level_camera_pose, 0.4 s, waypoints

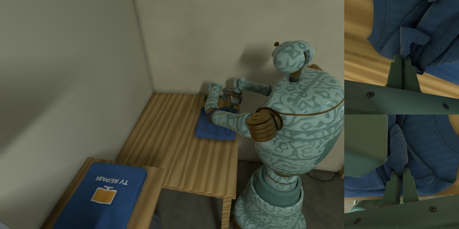R 286 989 1149, -29 95 -10, 22 17 96, 7. L 128 990 1205, -26 93 24, -30 16 -94, 3. Base. Camera 1042, -8 64 76, 99 12 0
R572747537471595490522517596007 L532747551474593524470516406003 B500500500

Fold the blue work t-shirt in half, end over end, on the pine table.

R572747538471595490522517596011 L532747552474593525470517406018
